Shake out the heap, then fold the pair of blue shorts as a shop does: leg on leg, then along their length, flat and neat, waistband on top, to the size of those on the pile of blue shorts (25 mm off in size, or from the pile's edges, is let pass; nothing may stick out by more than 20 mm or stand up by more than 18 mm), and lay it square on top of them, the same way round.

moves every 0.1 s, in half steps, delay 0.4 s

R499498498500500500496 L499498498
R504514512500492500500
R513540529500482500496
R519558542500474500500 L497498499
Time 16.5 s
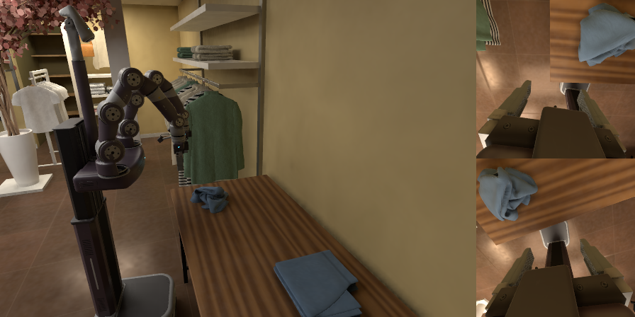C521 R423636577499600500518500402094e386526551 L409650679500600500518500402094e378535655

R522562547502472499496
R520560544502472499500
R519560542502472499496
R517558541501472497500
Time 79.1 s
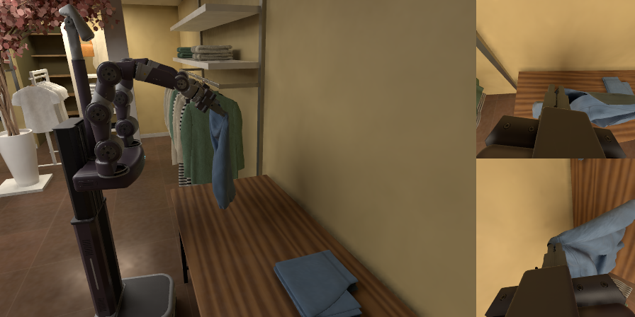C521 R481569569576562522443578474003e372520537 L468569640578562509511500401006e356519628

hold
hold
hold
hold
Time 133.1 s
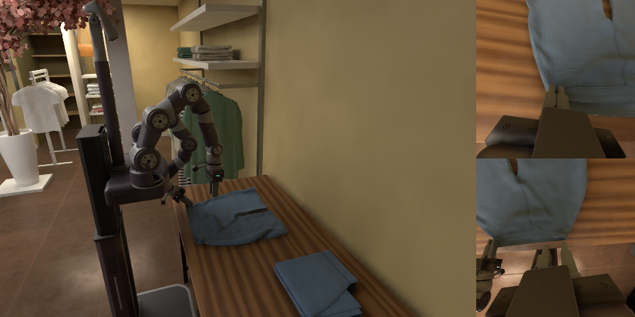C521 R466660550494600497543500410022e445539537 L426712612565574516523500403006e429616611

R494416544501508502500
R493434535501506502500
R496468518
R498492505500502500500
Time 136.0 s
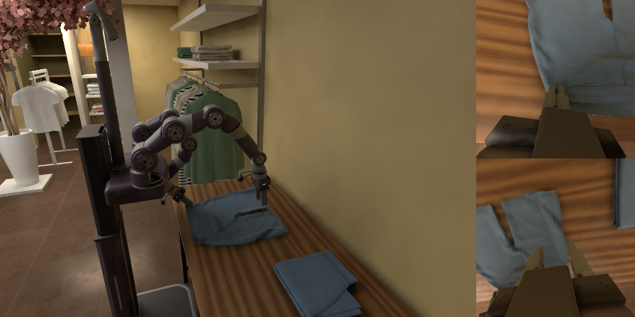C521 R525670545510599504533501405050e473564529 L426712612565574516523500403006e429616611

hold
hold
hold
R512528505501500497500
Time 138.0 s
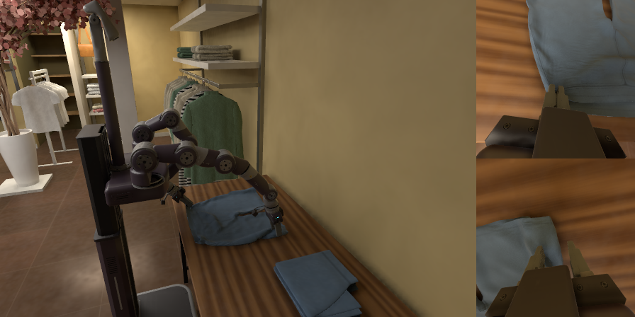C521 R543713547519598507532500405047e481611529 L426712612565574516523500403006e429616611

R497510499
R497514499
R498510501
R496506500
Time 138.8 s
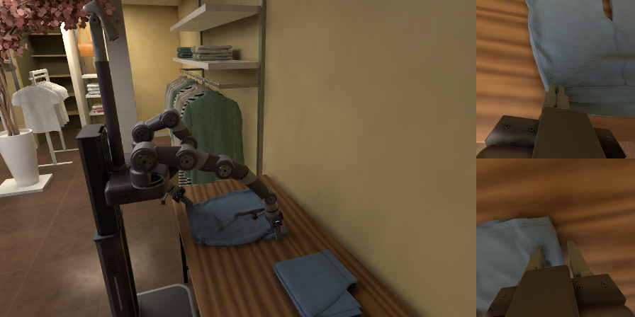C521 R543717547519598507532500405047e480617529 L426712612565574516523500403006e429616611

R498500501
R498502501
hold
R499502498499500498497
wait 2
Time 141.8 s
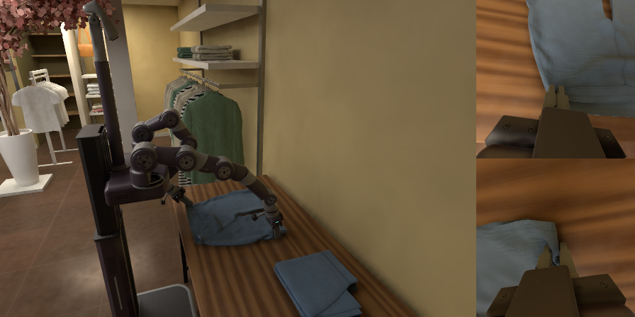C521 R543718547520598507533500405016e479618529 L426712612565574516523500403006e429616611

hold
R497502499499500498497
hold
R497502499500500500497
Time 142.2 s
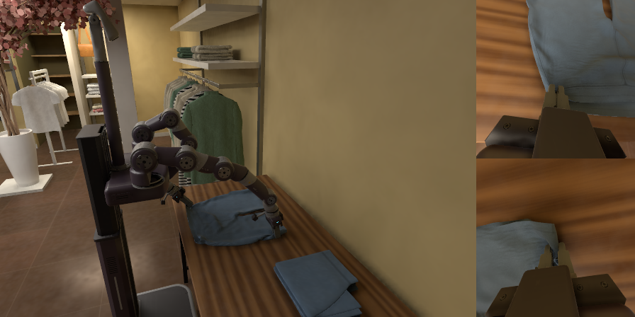C521 R543718547519598507533500405012e479618529 L426712612565574516523500403006e429616611

hold
hold
R496502500
R496502500500500500497
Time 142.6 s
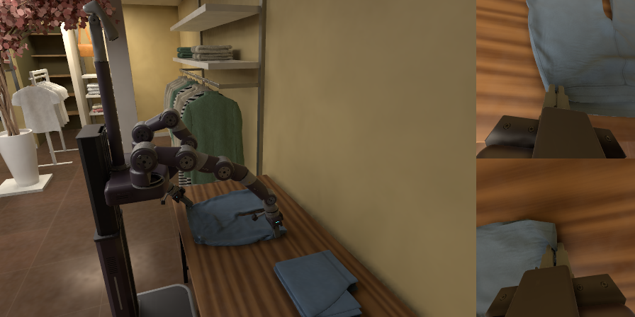C521 R543718547520598507533500405004e479618529 L426712612565574516523500403006e429616611

hold
hold
R498478496505500502500
R499458494512500505500
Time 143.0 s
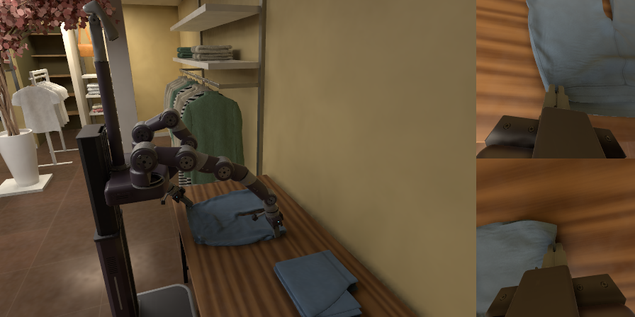C521 R543718547520598507533500405003e480618529 L426712612565574516523500403006e429616611

R501448493514500506507
R503454492514500506500
R502462490516500505500
R502472487516500505500
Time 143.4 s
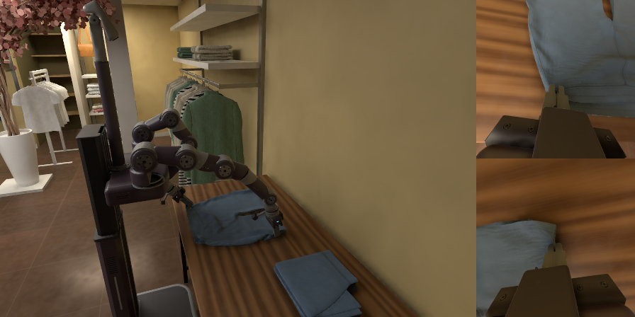C521 R543715546519598510533503405002e480616528 L426712612565574516523500403006e429616611

R502482487518500504500
R505486488522500504500
R504490487524500503500
R505492484524500503500
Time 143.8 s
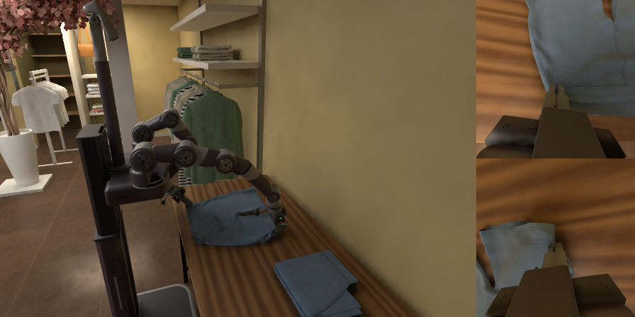C521 R544707545515597520532515406003e482608524 L426712612565574516523500403006e429616611

R505494479522502504500
R505494479522502504500
R502496487515500503500
hold
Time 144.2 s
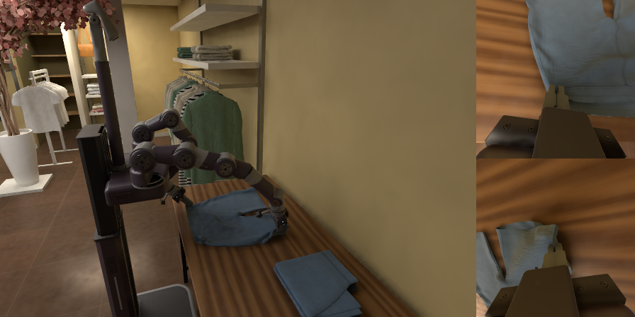C521 R545705542511593535531530410003e483609517 L426712612565574516523500403006e429616611

hold
hold
hold
hold
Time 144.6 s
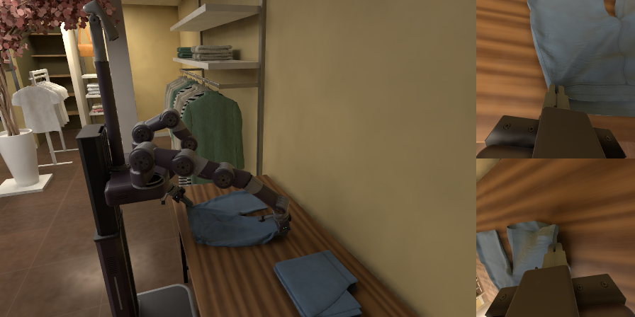C521 R547704539509588547530542415003e482618510 L426712612565574516523500403006e429616611

hold
R496484505492500497500
R492470511487500496500
R489460517483500498500
R484460522483500498500
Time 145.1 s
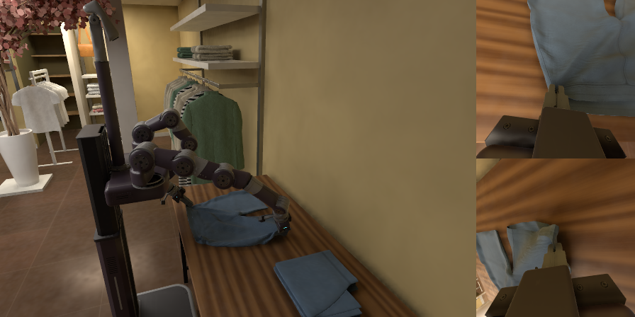C521 R547704539509588547530542415003e482618510 L426712612565574516523500403006e429616611

R485458523483500498500
R484458526485500497500
R484456531485500497500
R485454532485500497500
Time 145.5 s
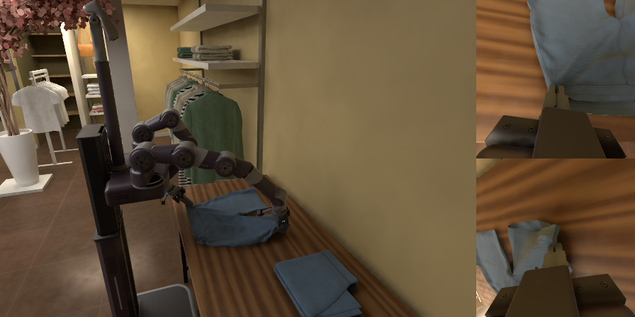C521 R545699541511592538531534411003e483607514 L426712612565574516523500403006e429616611

R483452536485500497500
R480450540484500495500
R478448545484500495500
R480450544487500496500
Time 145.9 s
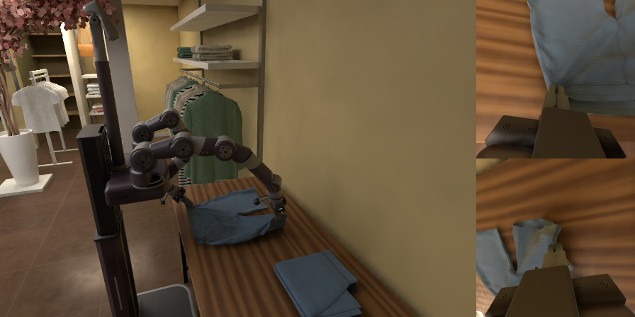C521 R543691547514595528531522408003e482592521 L426712612565574516523500403006e429616611

R487468527492500497500
R494486510
hold
hold
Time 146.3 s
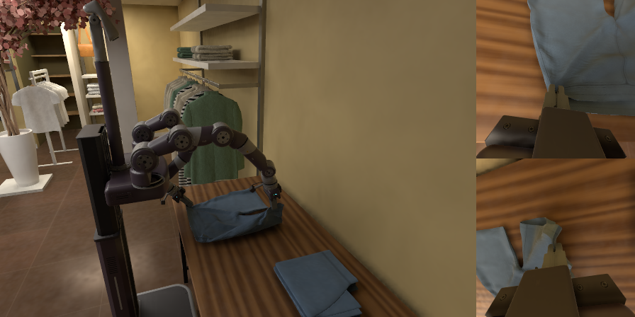C521 R539681555517597517532511406003e479580530 L426712612565574516523500403006e429616611

hold
hold
hold
hold
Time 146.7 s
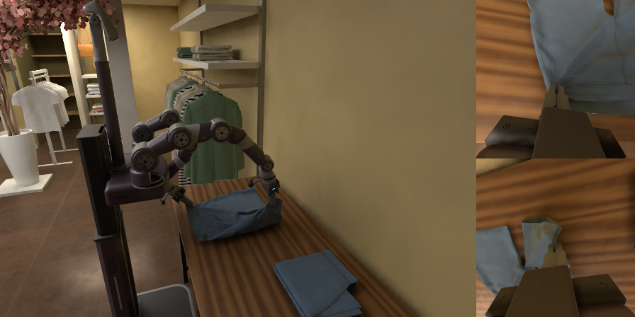C521 R538678558517597514532508406003e477577533 L426712612565574516523500403006e429616611

hold
hold
hold
hold
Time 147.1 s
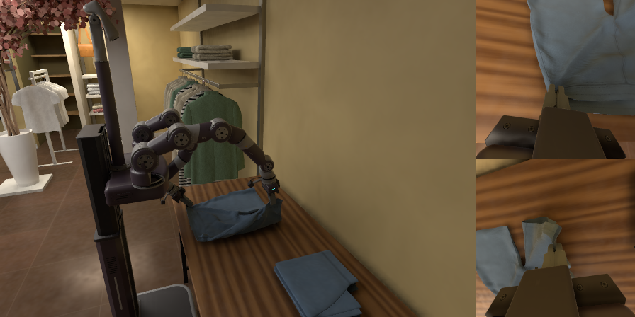C521 R538678558518597515532508406003e477577533 L426712612565574516523500403006e429616611

hold
hold
hold
hold
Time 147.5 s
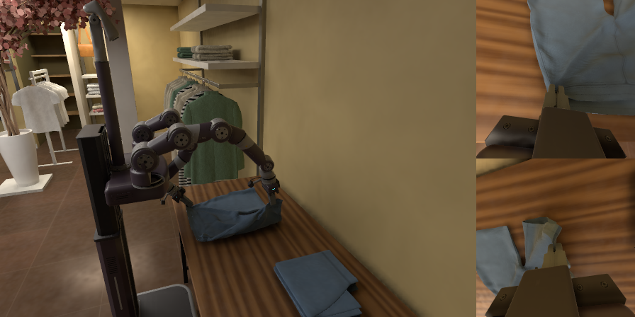C521 R538678558517597515532508406003e477577533 L426712612565574516523500403006e429616611

hold
hold
hold
hold
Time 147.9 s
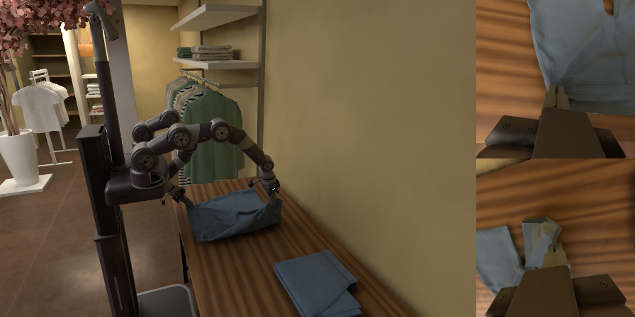C521 R538678558517597515532508406003e477577533 L426712612565574516523500403006e429616611

hold
hold
hold
hold
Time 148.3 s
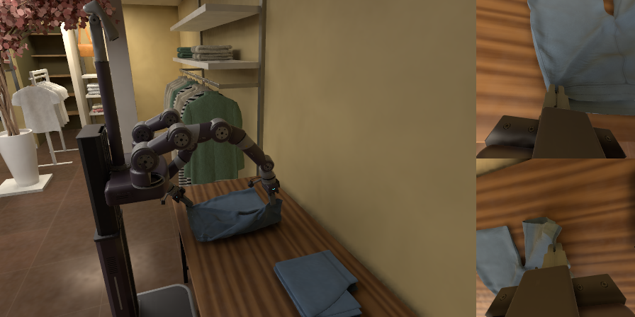C521 R538678558517597515532508406003e477577533 L426712612565574516523500403006e429616611

R510530472508500503500
R521560444519498506500
R525574435524498508500
R523570445523500506500
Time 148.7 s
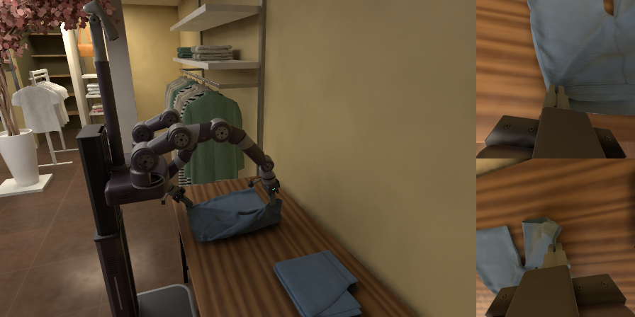C521 R538678558517597515532508406003e477577533 L426712612565574516523500403006e429616611

R517570455518500504500
R515568463510500502500
R510564472507500501500
R508558480504502500500
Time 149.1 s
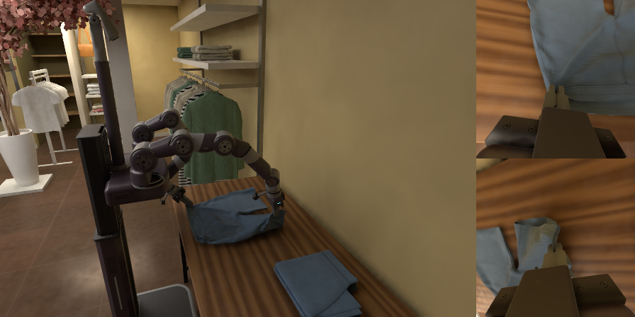C521 R543692547512595529532524408003e483593521 L426712612565574516523500403006e429616612

R503548489498502496500
R501538493490500494500
R499530498486500494500
R496524502484500495500
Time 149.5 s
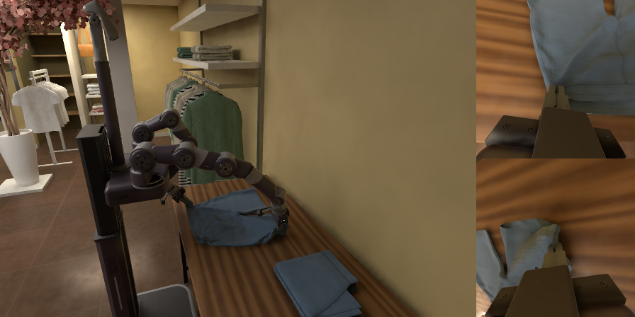C521 R545704541510593534532530410003e483609516 L426712612565574516523500403006e429616611

R497518506484500495500
R496512509486502494500
R495504507491502496500
hold
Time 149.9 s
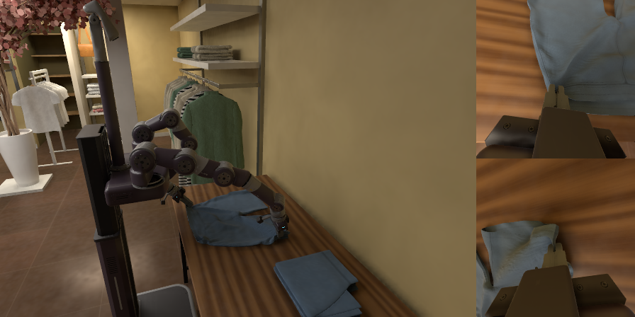C521 R546713540512595528532523408003e481619517 L426712612565574516523500403006e429616611

R497496499
hold
hold
hold
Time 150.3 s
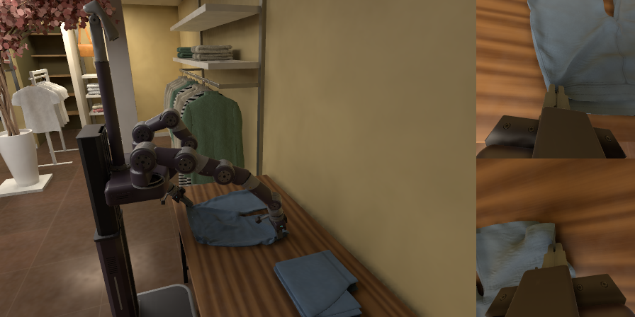C521 R546715541516597520532514406003e481619521 L426712612565574516523500403006e429616611

hold
R497498499500500500515
hold
R497496499
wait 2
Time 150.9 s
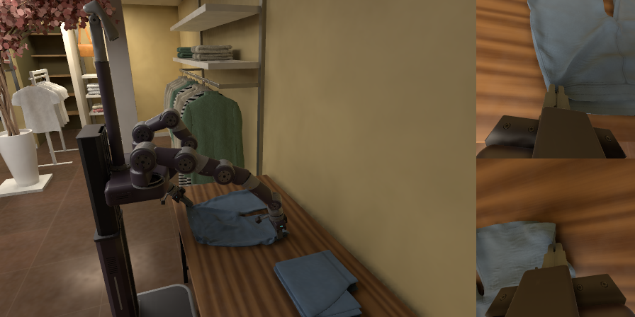C521 R546715541516597520532514406003e481619521 L426712612565574516523500403006e429616611

hold
hold
hold
hold
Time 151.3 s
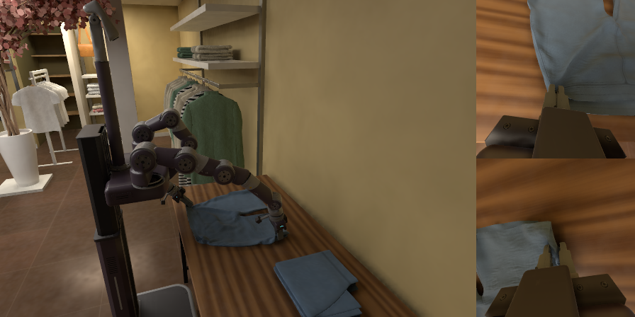C521 R546715541515597520532514406018e481619521 L426712612565574516523500403006e429616611

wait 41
R498496501500500500517
hold
R496492500500500500525
R495476498495498498500
R495458496490498498507
R494444497489500497500
R489436497489500497504
R486436498492500502500
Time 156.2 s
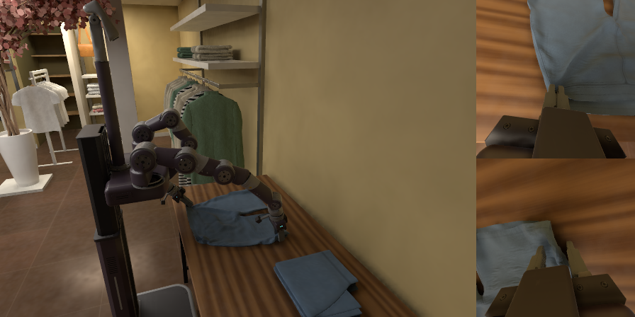C521 R546715541515597520532514406043e481618521 L426712612565574516523500403006e429616611

R483440498494500505504
R481444499495500507500
R477444499496500509504
R473444500496500509500
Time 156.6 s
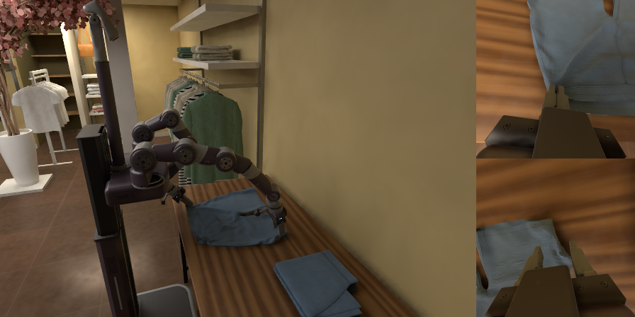C521 R545704540518598513533507406054e482603523 L426712612565574516523500403006e429616611

R470444502496498509504
R466446504496500509500
R464446505496500509504
R460444505496500509500
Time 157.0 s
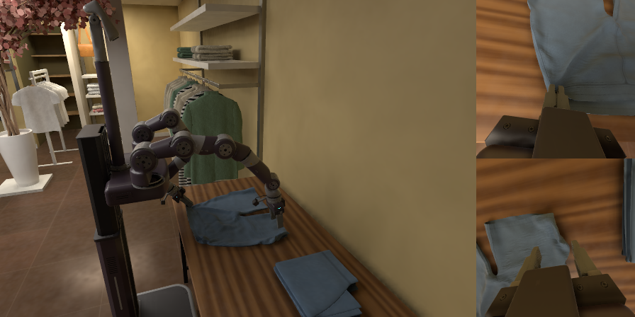C521 R541693540514599509532505406062e482590524 L426712612565574516523500403006e429616611

R457444504497500508504
R452446507497500508500
R447446507496500509504
R446446508495500507500
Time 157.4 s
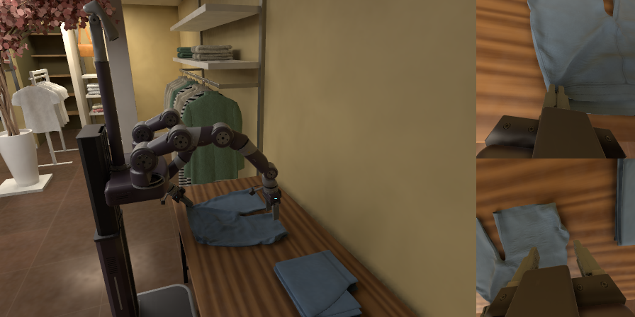C521 R535681540508599506533503406070e479578525 L426712612565574516523500403006e429616611

R444446509496500509504
R440446511496498509500
R438446510496498509504
R433446510497500508500
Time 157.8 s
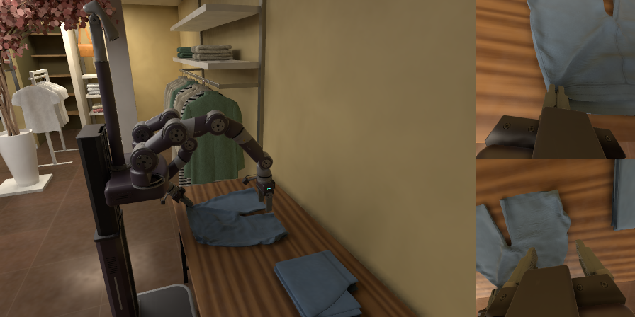C521 R525670541503600504532503405078e474566527 L426712612565574516523500403006e429616611

R430446512497500508504
R428448513496500509500
R426448514496500509504
R421448514496500509500
